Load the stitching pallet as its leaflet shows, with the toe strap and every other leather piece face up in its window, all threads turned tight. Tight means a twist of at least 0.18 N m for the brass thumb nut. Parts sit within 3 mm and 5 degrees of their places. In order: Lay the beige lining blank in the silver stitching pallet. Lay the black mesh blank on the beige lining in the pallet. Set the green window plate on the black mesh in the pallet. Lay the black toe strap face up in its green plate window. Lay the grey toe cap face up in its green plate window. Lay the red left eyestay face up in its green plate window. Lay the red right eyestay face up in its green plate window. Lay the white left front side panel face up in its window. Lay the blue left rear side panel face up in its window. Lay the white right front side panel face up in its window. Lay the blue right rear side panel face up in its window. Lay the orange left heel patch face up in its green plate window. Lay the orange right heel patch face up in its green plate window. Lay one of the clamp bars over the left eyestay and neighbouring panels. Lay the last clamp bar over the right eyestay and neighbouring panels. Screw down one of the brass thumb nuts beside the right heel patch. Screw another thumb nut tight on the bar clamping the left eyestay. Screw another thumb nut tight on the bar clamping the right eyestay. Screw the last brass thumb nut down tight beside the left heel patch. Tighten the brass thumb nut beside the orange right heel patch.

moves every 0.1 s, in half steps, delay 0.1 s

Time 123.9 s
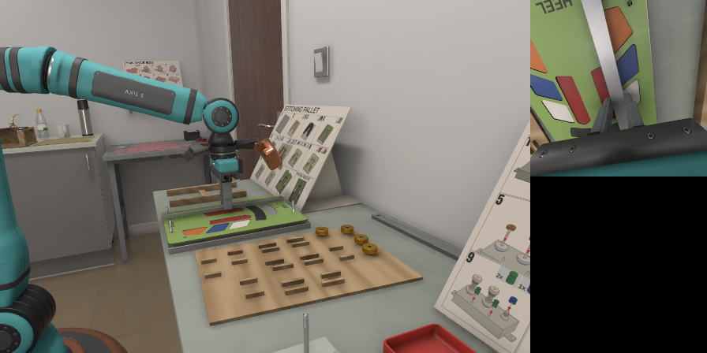C514 R472572459500600500466500594022

hold
hold
R499498498500500500510
hold
hold
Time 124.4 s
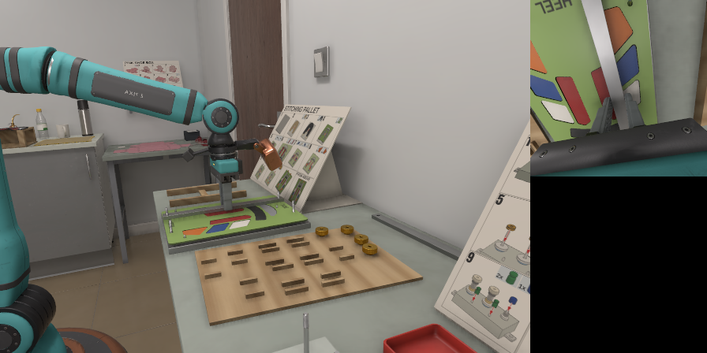C514 R471572459500600500466500594032

hold
hold
hold
R498482501500500500540
R502464499500496500540
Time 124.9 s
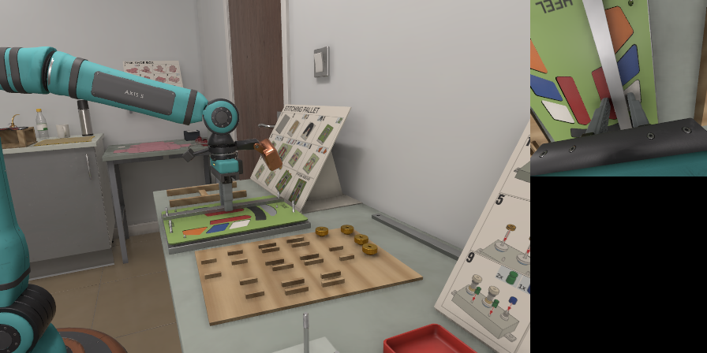C514 R472572459499600500466500594035

R521440488499478498540
R548428473500454500531
R581436457500436500500
R603454446500426500500
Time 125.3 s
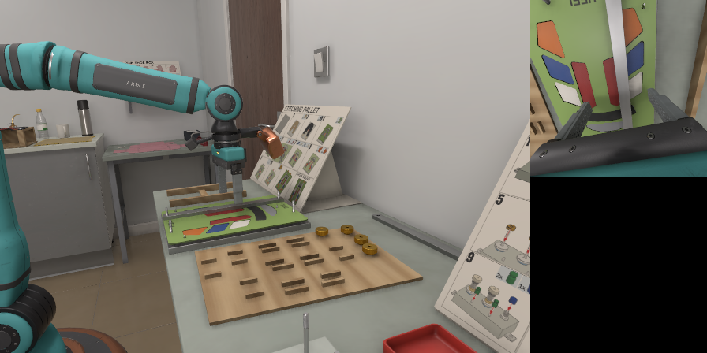C514 R476563457500600500452500588098

R617472438500424500500
R623486435500424500500
R624494434500424500500
R624498434500422500500
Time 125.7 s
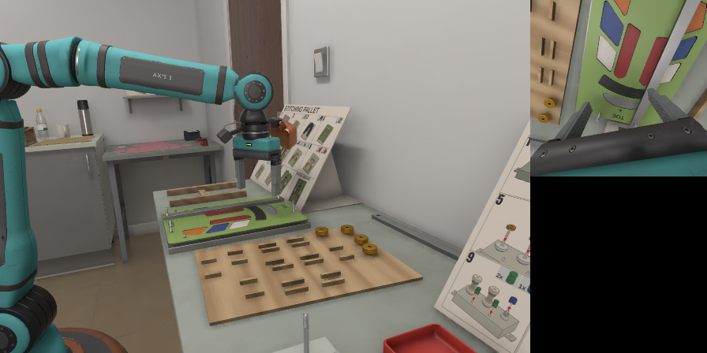C514 R495559447499600500420499560098

R624498434499422498500
R624498434499422498500
R624498434499424498500
R624498434500422500500
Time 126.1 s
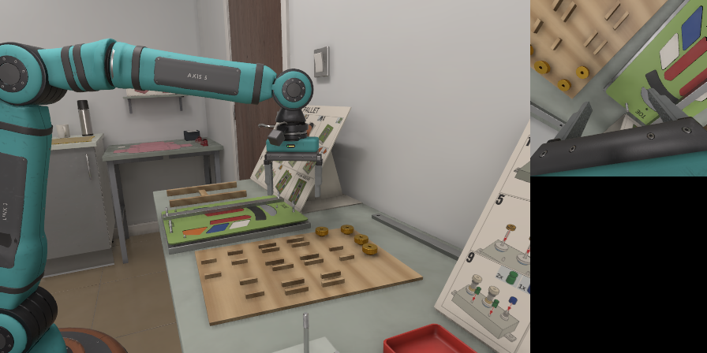C514 R516559436500600500402500519098

R624498434500422500500
R623498435500426500500
R623498435499444498500
R623498435499464498500
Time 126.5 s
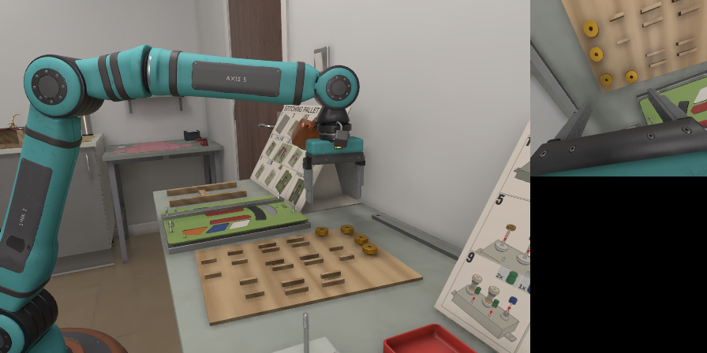C514 R537559425499600500403499476098

R626502436499482498500
R623508435
R618524439
R605538445
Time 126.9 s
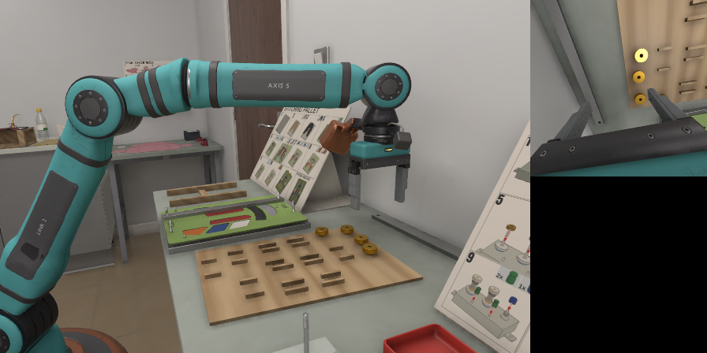C514 R557560415499600500406500465098

R575548459
R543546477
R516530492
hold
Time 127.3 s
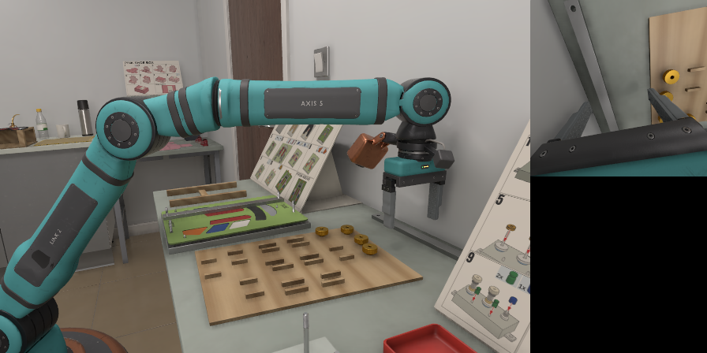C514 R570567408499600500406499465098

hold
hold
hold
hold
R497516500
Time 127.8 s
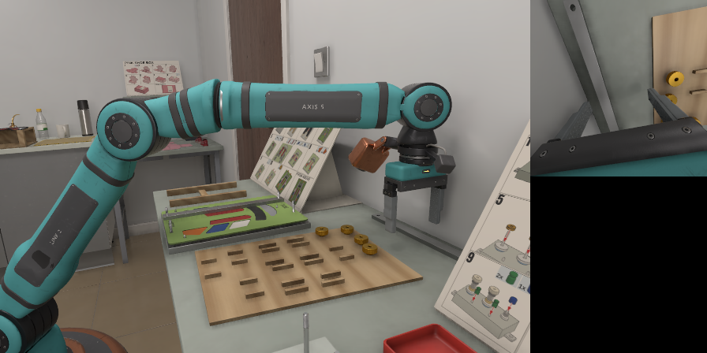C514 R570569408500600500406500465098

R497532500
R497542500
R498538501
R496528501
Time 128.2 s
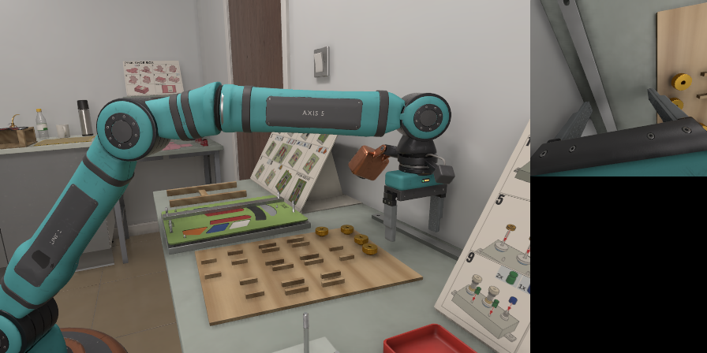C514 R570574408500600500406500465098

R498518501
R497508500
hold
hold
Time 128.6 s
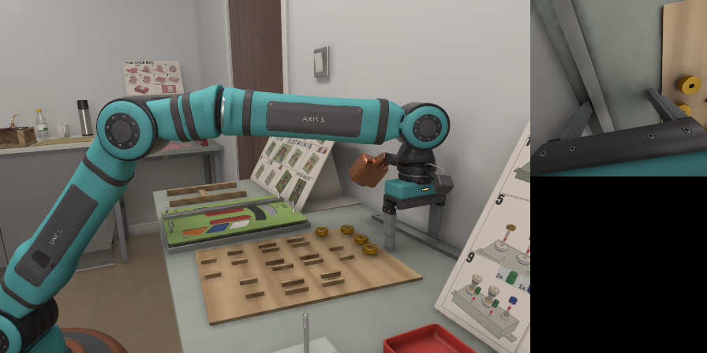C514 R570577408500600500406500465098

hold
R497496500500498500460
R497496500500498500460
R498496501500500500460
hold
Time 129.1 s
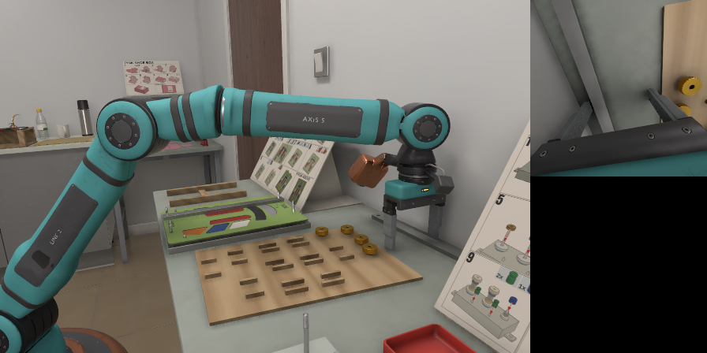C514 R570577408500600500406500465098

R498496501500500500460
R497496500500500500460
R496496501500500500460
R496498501500500500479
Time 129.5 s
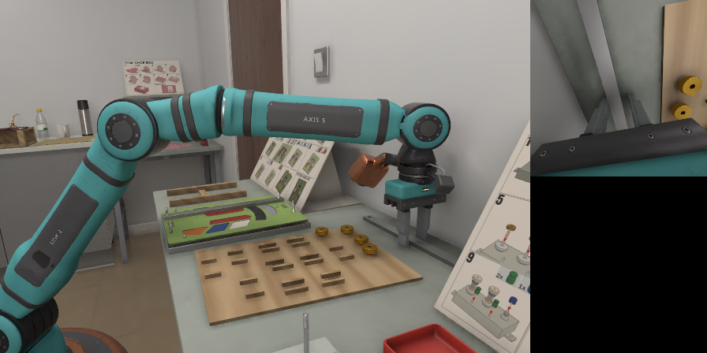C514 R570577408500600500406500465024

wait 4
R497482500
R496462501500502500500
R486426501500518500500
R470402504499538498500
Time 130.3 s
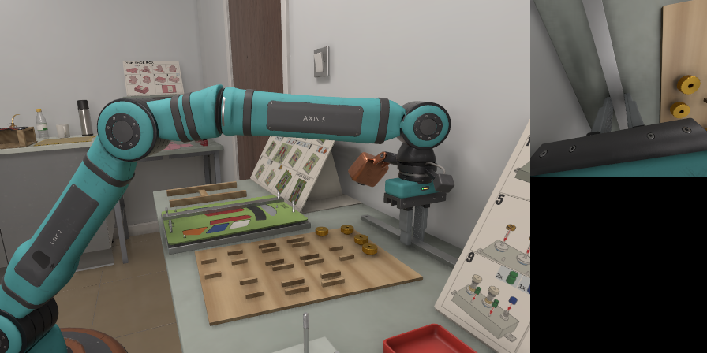C514 R570576408499600500406499465022

R439400511499560498500
R406418518499574498500
R380446524502582499500
R365466525502586499500
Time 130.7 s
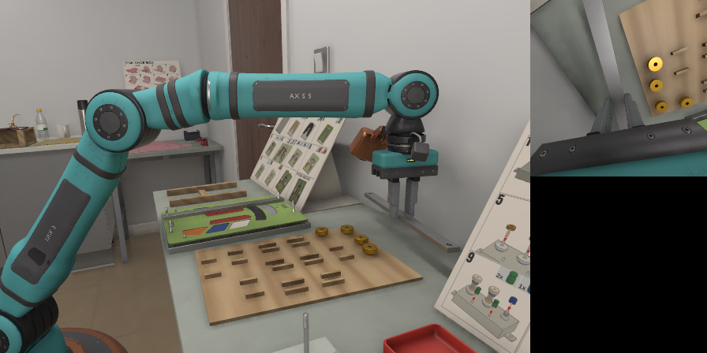C514 R562562409500600499400500493022

R361482526502588499500
R359490527500588500500
R359494530500588500500
R359496533500588500500
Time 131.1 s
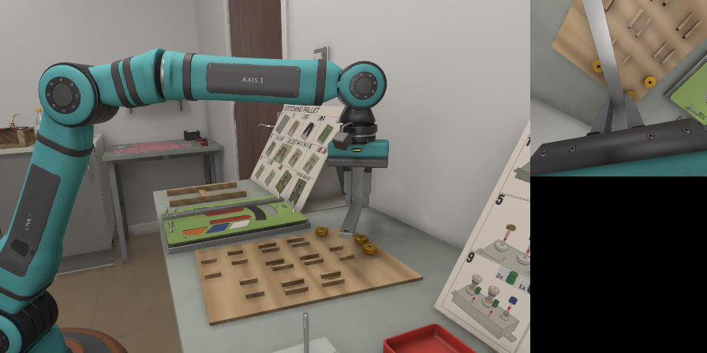C514 R541558414500600500409500541022

R360496537500588500500
R361496539500586500500
R363494545500576500500
R364494549500562500500
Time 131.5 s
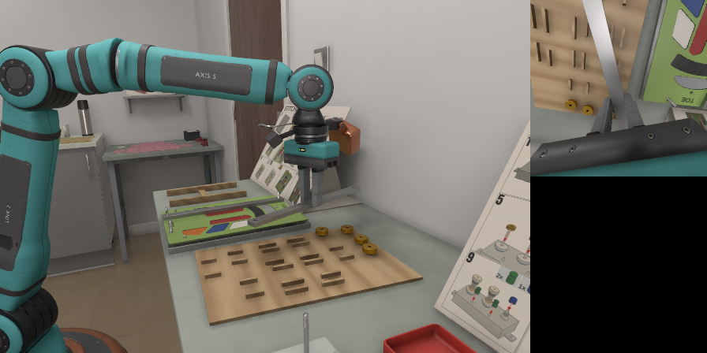C514 R518558420500600500440500580022

R367496555500540500500
R368498557
R371506557
R379512555
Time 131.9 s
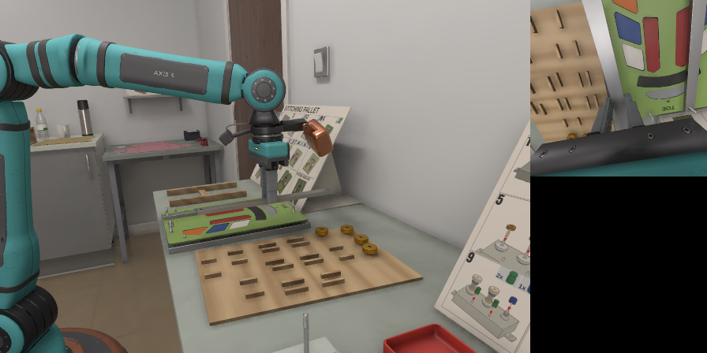C514 R497558428500600500465500594022

R409522541
R440528528
R470522514
hold
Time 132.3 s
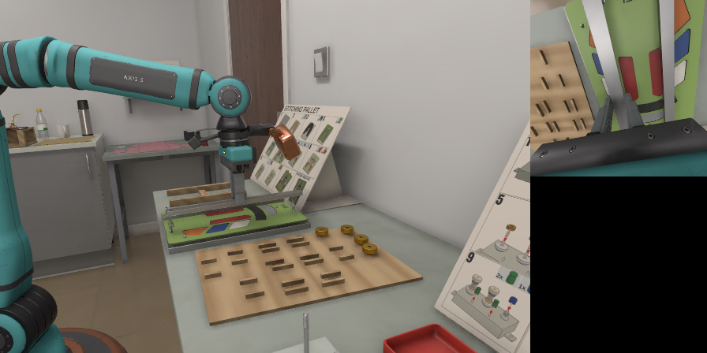C514 R481562435500600500465500594022

hold
hold
hold
R498500501
R498504501
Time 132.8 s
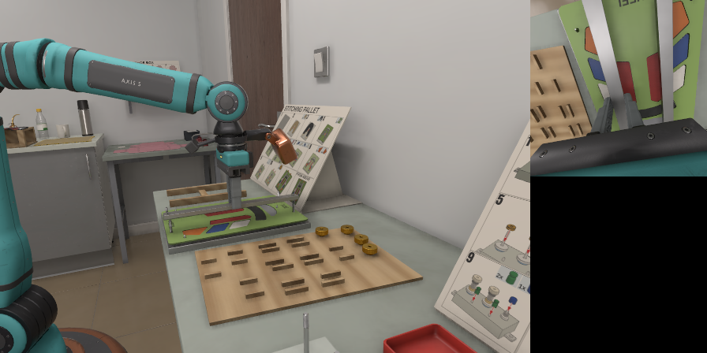C514 R479563436500600500465500594022

R498506501
R498508501
R498510501
R498514501
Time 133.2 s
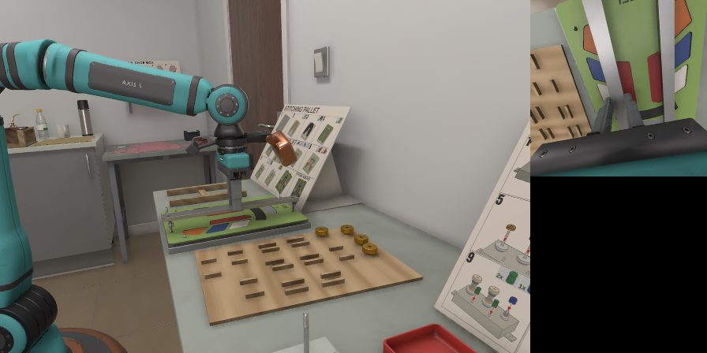C514 R480565436500600500465500594022

R497520500500502500500
R497522500
R497524500
R497520500
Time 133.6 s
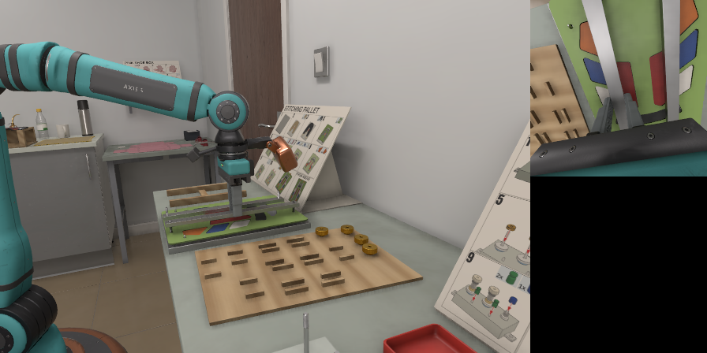C514 R480569436500600500466500594022

R497514500
R497510500
hold
hold
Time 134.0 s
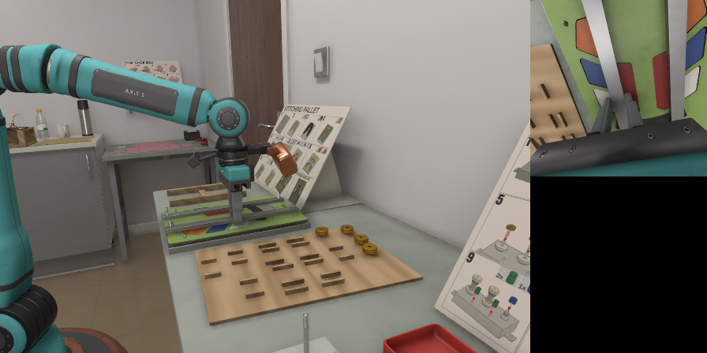C514 R480572436500600500466500594022

hold
hold
R498498501500500500510
hold
hold
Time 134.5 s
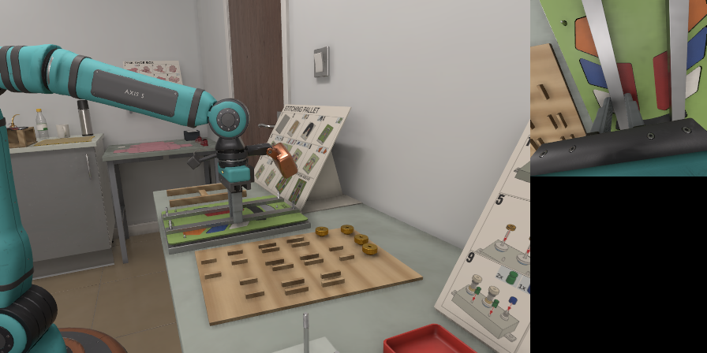C514 R480572436500600500466500594032

hold
R497496500
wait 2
R497482500
R502464499500498500500
R517442489500486500500
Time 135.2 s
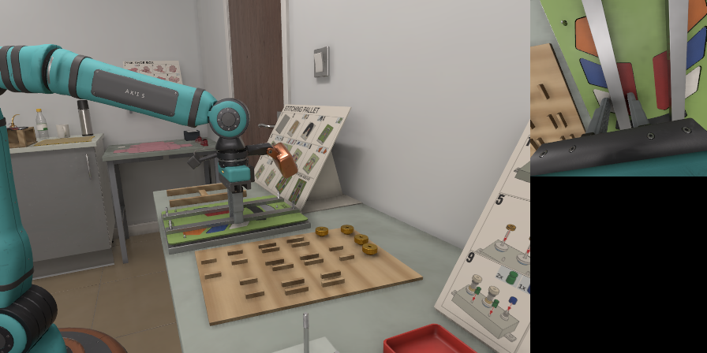C514 R480572436500600500466500594032

R539430475500472500500
R565438460500460500500
R585454449500454500500
R597472441500452500500
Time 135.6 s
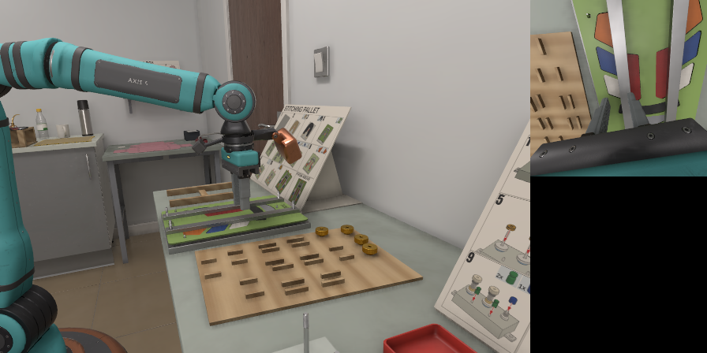C514 R485562433500600500455500589032

R601484438500452500500
R604492435500452500500
R604496435500452500500
R604498435500452500500
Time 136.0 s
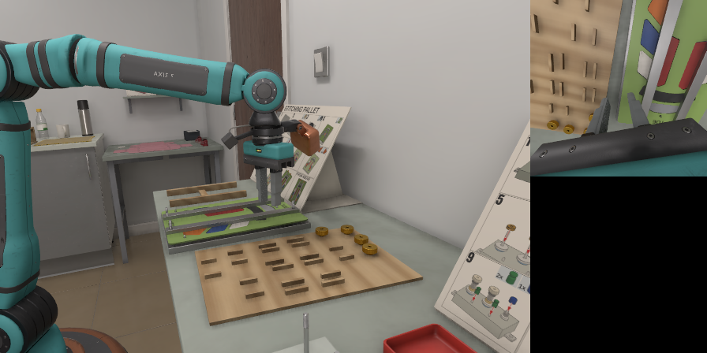C514 R501559423499600500432499574032

R604498435499452498500
R604498435499452498500
R603498436499452498500
R603502436500452500500
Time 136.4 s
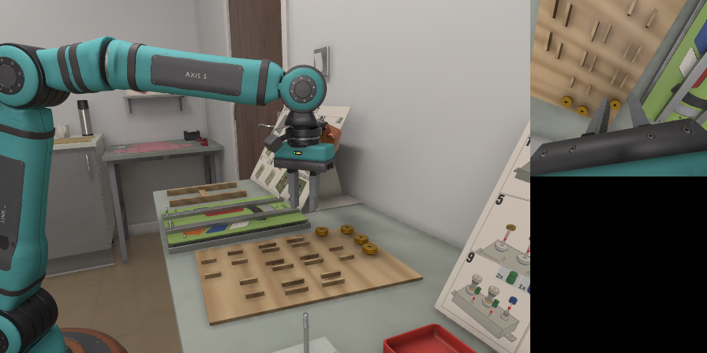C514 R519559413499600500415499552032

R603508436500454500500
R600522439500454500500
R589534445499456498500
R564540461499464498500
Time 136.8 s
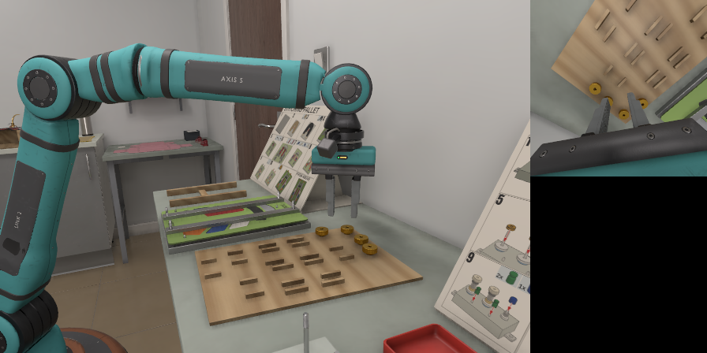C514 R536560402499600500404499528032

R536538478499476498500
R515524490500486500500
hold
hold
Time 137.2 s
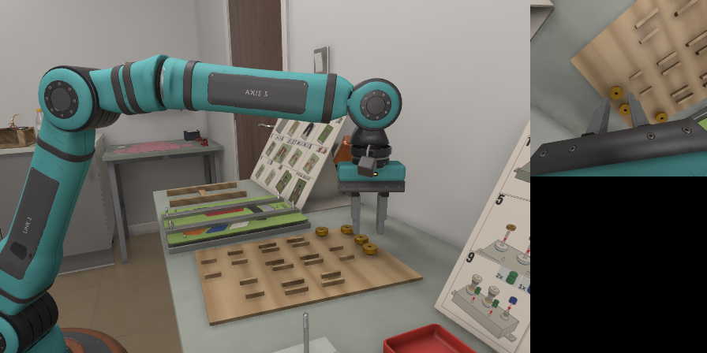C514 R545567397499600500401499511032

R497500500
hold
hold
R500512500500500497504
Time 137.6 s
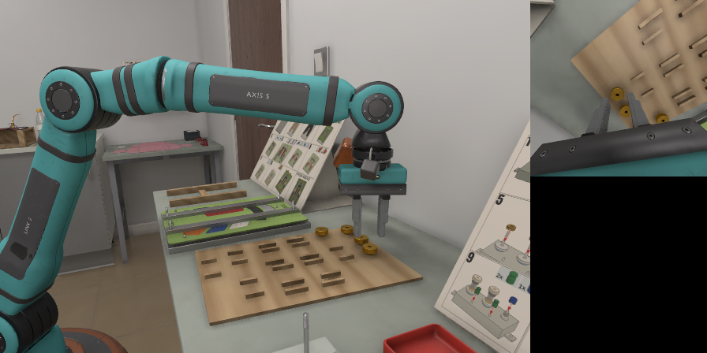C514 R545567397499600500401499510032

R503526500
R503534500
R500532500
R498522501
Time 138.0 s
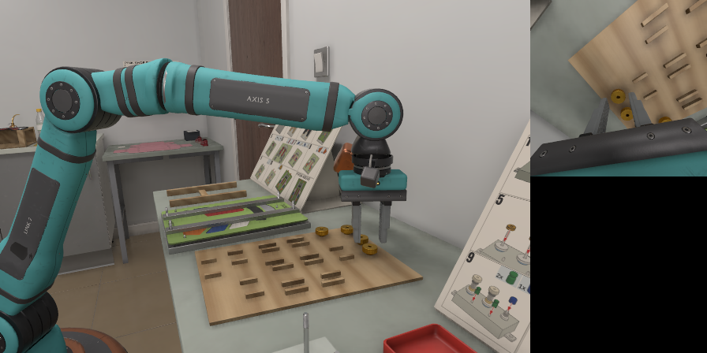C514 R545571397500600500401500510036

R497514500
hold
hold
hold
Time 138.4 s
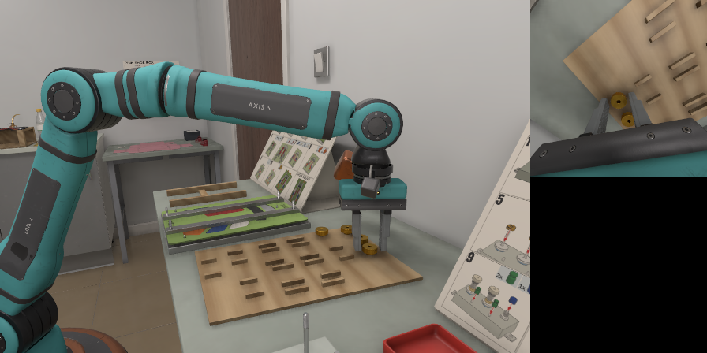C514 R546574397500600500401500510036

hold
R498496501500500500486
hold
hold
hold
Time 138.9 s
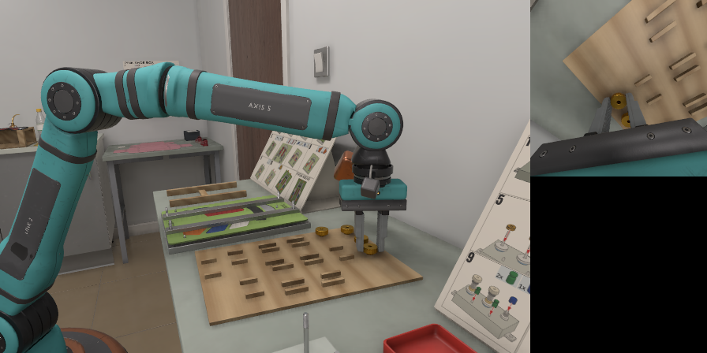C514 R546575397500600500401500510026

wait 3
R496482501
R491464502499496498500
R472440507499484498500
R449428513500470500500
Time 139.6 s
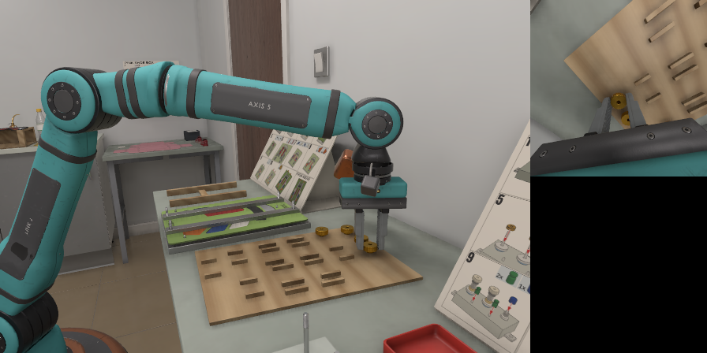C514 R545573397500600500400500510026

R418432520500460500500
R397448525500456500500
R382468530500454500500
R376482532500454500500
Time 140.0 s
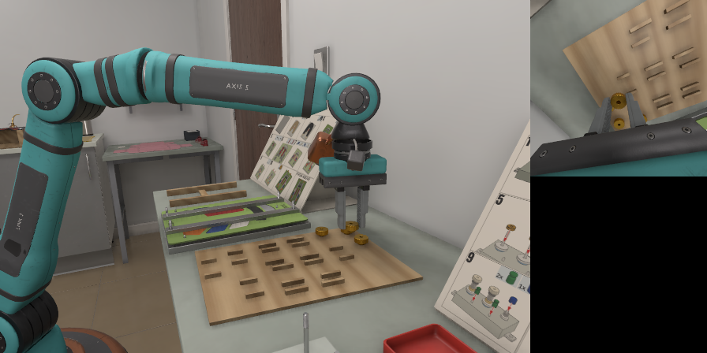C514 R535563400501600500400501490026

R373492534501454502500
R373494534500454503500
R372496533500454503500
R372498533498454501500
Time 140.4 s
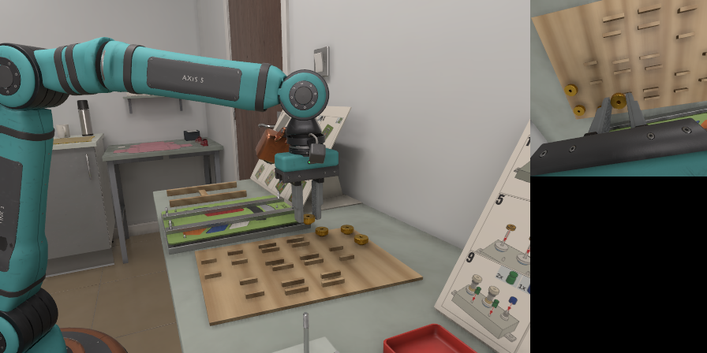C514 R515561405501600500407501464026

R372498533500454500500
R372498533501454502500
R372498533501454502500
R373498532501454502500
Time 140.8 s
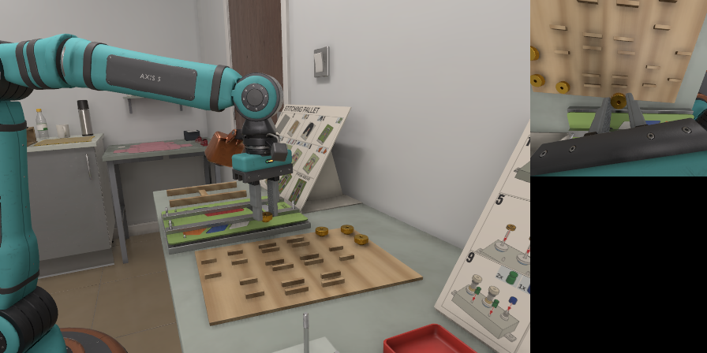C514 R495561411501600500419501441026

R373498532500454500500
R373498534500454500500
R373498534498454501500
R373498534500454503500
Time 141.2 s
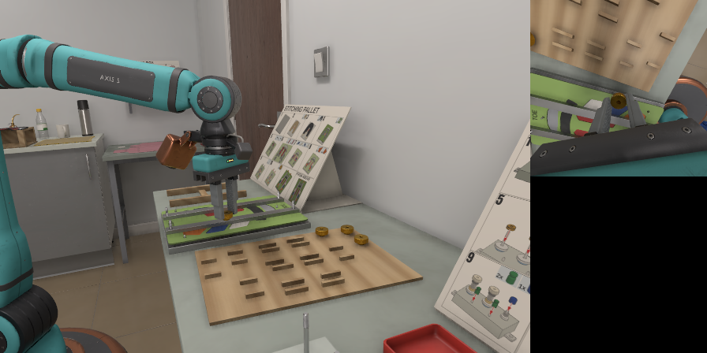C514 R474561416501600500438501422026

R376498532500454503500
R382498530501456502500
R401498524500464500500
R427498518500476500500
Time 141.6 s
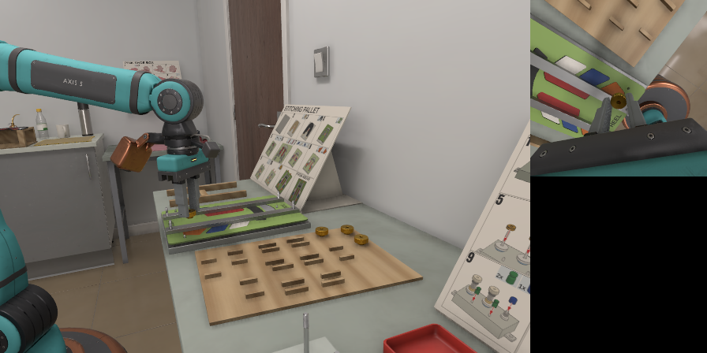C514 R454562421500600500460500408026

R456498510
R478498505501494502500
hold
hold
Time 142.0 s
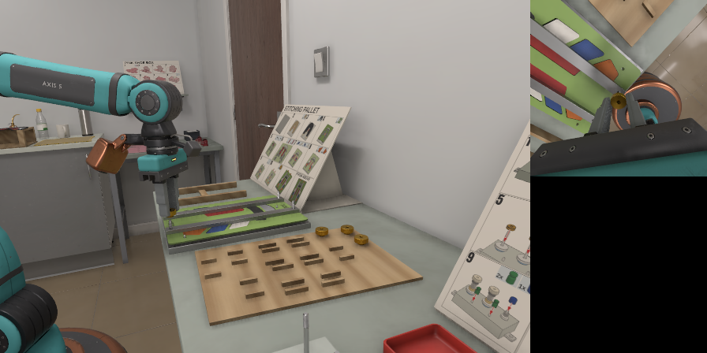C514 R445562424500600500470500405026

hold
R499502498
R499506498
R499510498
R499512498
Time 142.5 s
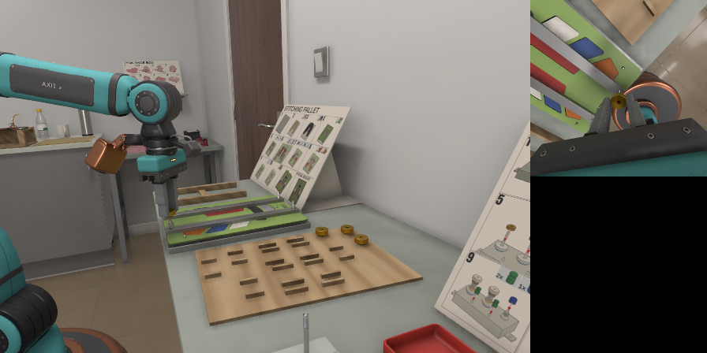C514 R445562424500600501470501404026

R499516498
R497520500
R497520500
R497518500
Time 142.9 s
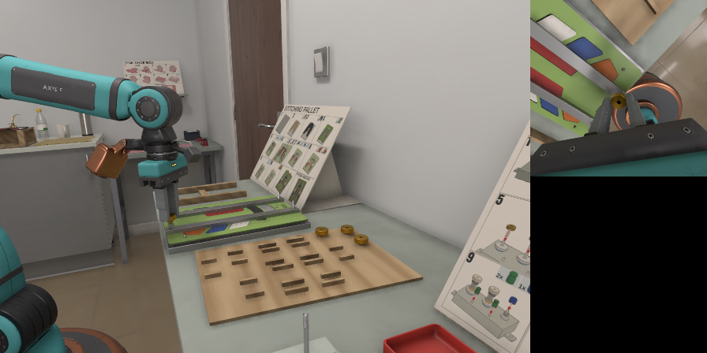C514 R445565424500600501470501404026

R499512498
R499508498499508498500
R497502500500544500500
R499502498500586500500
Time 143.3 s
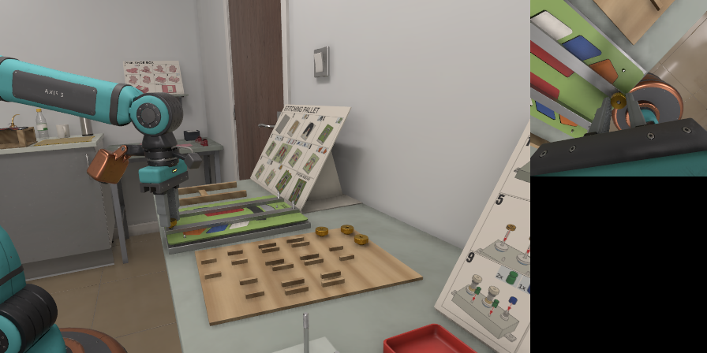C514 R445567424500600501470501405026

R499502498500618500500
R499502498500632500500
R497502500500636500500
R497502500500638500500
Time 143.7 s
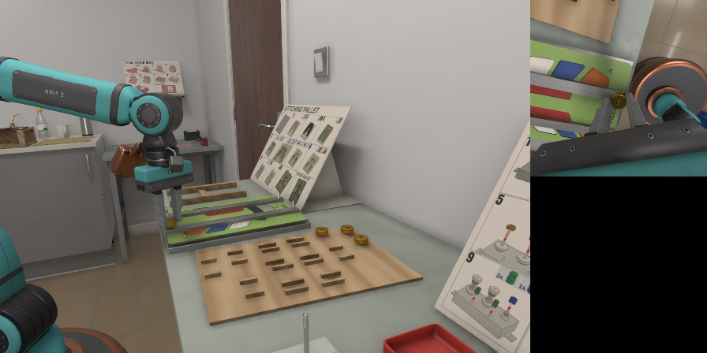C514 R445568424500600500424500435026

R499502498502638499500
R499502498500640497500
R499502498500640497500
R499502498499640498500
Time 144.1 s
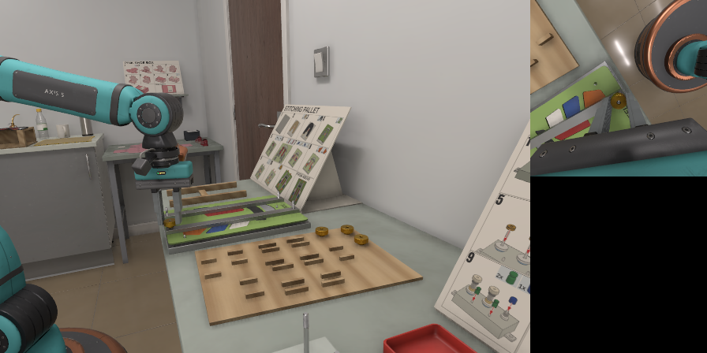C514 R445568424500600500400500507026

R499502498499638498500
R500502500499638498500
R500502500499638498500
R499502498499640498500
